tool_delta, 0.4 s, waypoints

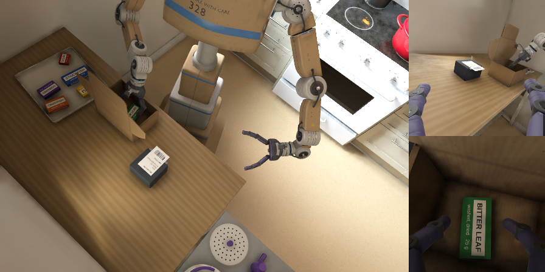R -139 1207 683, -21 89 -40, -88 0 47, 72, tips 0 -44 146, 0 44 146. L 360 1102 476, -100 7 -7, -9 -28 96, 126, tips 0 75 146, 0 -74 147. Base. Camera 1286, 15 89 43, 99 -16 0

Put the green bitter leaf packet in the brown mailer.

R472501550500491500499t500501500i500500501 L500500500500500500500 B500499500
